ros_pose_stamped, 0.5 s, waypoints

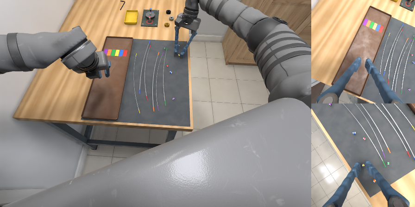R 597 -353 32, -20 24 -95, 77 64 0, 16. L 519 32 119, 43 -9 -90, -18 -98 1, 14. Camera 80 -23 605, 43 -17 -89, -36 -93 0
right_pose: {position: {x: 0.5974, y: -0.3530, z: 0.0316}, orientation: {x: -0.418, y: -0.895, z: -0.066, w: 0.142}}
right_gripper: {position: 0.0160}
left_pose: {position: {x: 0.5186, y: 0.0315, z: 0.1193}, orientation: {x: 0.971, y: -0.086, z: 0.223, w: 0.025}}
left_gripper: {position: 0.0141}

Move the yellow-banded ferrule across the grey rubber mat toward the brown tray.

right_pose: {position: {x: 0.5919, y: -0.3467, z: 0.0145}, orientation: {x: -0.416, y: -0.895, z: -0.069, w: 0.143}}
